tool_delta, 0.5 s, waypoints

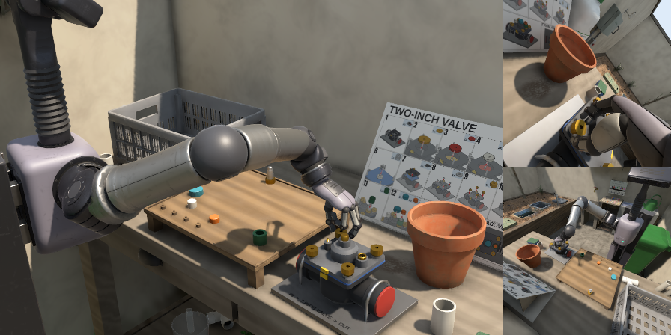R 160 641 1059, 0 100 0, 78 0 -62, 27, tips 13 20 104, 20 60 105, 5 60 105, -8 34 56. Base. Camera 768, -2 42 91, 100 4 0

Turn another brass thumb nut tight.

R500500504500500500496t500503500i500496500m500495500r500500500 B500500500
